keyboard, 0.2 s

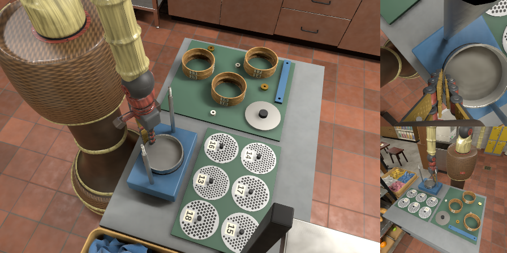R -132 868 512, 0 100 0, 63 0 -77, 3. Base. Camera 959, 0 84 54, 100 0 0

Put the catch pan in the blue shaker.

> z20
